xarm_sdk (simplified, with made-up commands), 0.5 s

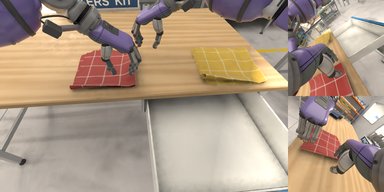R 639 -56 885, 5 2 -100, 32 95 4, 39, tips 15 20 125, 21 74 126, 4 74 126, -13 75 121. L 515 31 875, 0 0 -100, 1 100 0, 36, tips 15 -21 124, 21 -72 126, 4 -72 125, -13 -73 122. Base. Head -5 52. Camera 199 -6 1149, 61 -5 -79, -9 -100 0
right.set_servo_cartesian([639.4, -55.8, 884.9, 177.8, 2.1, 161.0])
right.set_gripper_position(349)
right.move_thumb(15.1, 19.8, 124.6)
right.move_index(21.4, 74.1, 125.9)
right.move_middle(3.6, 74.2, 125.5)
right.move_ring(-12.5, 75.0, 121.4)
left.set_servo_cartesian([514.9, 30.8, 875.0, -180.0, -0.2, 179.6])
left.set_gripper_position(316)
left.move_thumb(15.1, -21.3, 124.1)
left.move_index(20.7, -71.7, 125.7)
left.move_middle(4.1, -72.2, 125.2)
left.move_ring(-12.9, -73.4, 122.1)
base.move(0.0, 0.0, 0.0)
head.move(-4.9, 52.0)

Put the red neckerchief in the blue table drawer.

right.set_servo_cartesian([678.7, -9.5, 847.5, 179.8, 2.8, 165.7])
right.move_thumb(15.2, 19.7, 124.6)
left.set_servo_cartesian([525.7, 9.5, 842.2, -179.9, 0.0, 179.3])
left.set_gripper_position(317)
left.move_thumb(15.3, -20.9, 124.9)
left.move_index(20.7, -71.9, 125.7)
left.move_middle(4.1, -71.6, 125.3)
left.move_ring(-12.9, -73.3, 122.0)
base.move(-0.2, 0.0, 0.0)
head.move(-5.1, 51.9)
